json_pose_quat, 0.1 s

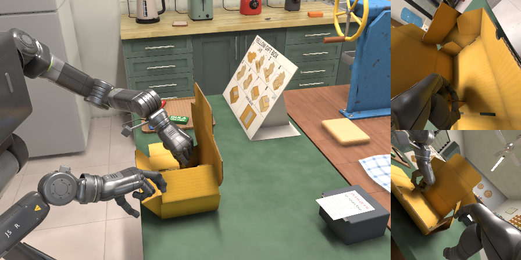R 443 -122 105, 51 18 -84, 67 53 52, 70, tips 15 4 125, 23 89 125, 6 89 126, -10 40 66, -22 39 60. L 500 137 30, 24 19 -95, -67 74 -2, 0, tips 14 -36 107, 19 -49 109, 7 -45 59, -10 -43 54, -22 -42 50. Base. Camera 620 -810 688, -7 87 -49, 100 6 -3
{"right": {"position": [0.443, -0.122, 0.105], "rotation": [0.192, 0.439, 0.854, 0.203], "gripper": 0.070, "thumb": [0.015, 0.004, 0.125], "index": [0.023, 0.089, 0.125], "middle": [0.006, 0.089, 0.126], "ring": [-0.010, 0.040, 0.066], "little": [-0.022, 0.039, 0.060]}, "left": {"position": [0.500, 0.137, 0.030], "rotation": [0.146, -0.356, 0.922, 0.047], "gripper": 0.000, "thumb": [0.014, -0.036, 0.107], "index": [0.019, -0.049, 0.109], "middle": [0.007, -0.045, 0.059], "ring": [-0.010, -0.043, 0.054], "little": [-0.022, -0.042, 0.050]}, "base": [0.000, 0.000, 0.000]}

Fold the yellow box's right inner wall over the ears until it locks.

{"right": {"position": [0.436, -0.093, 0.100], "rotation": [0.193, 0.442, 0.852, 0.202], "thumb": [0.016, 0.004, 0.125], "index": [0.024, 0.088, 0.125]}, "left": {"position": [0.498, 0.139, 0.016], "rotation": [0.128, -0.358, 0.924, 0.046], "thumb": [0.021, -0.061, 0.089], "index": [0.024, -0.029, 0.089], "middle": [0.006, -0.045, 0.063], "ring": [-0.010, -0.043, 0.056], "little": [-0.022, -0.042, 0.051]}}
